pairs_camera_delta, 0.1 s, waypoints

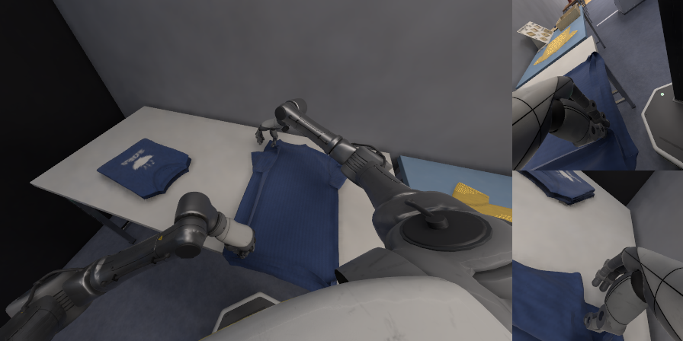R 52 -136 884, 0 67 75, -90 -33 30, 45, tips 14 20 134, 24 81 135, 6 81 135, -11 82 132. L -45 258 560, 0 67 75, -99 -10 9, 0, tips 18 -45 134, 27 -54 136, 8 -50 135, -11 -52 132. Base. Head -22 48. Camera 642, 0 -67 -75

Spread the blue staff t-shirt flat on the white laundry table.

R: position x=-50 y=+4 z=-3 rotation rx=-0.3 ry=+3.8 rz=+4.1 grip=+1 thumb thumb_x=+0 thumb_y=+0 thumb_z=+0 index index_x=+1 index_y=+1 index_z=+0 middle middle_x=+0 middle_y=+0 middle_z=+0 ring ring_x=+0 ring_y=+0 ring_z=+0 | L: position x=+0 y=+0 z=+0 rotation rx=+0.0 ry=-0.1 rz=-0.1 thumb thumb_x=+5 thumb_y=-38 thumb_z=-22 index index_x=-9 index_y=+23 index_z=-12 middle middle_x=-2 middle_y=+10 middle_z=-6 ring ring_x=+0 ring_y=+0 ring_z=+0 | base forward=+0 left=+0 turn_left=+0.0 | head pan=+0.1 tilt=+0.0
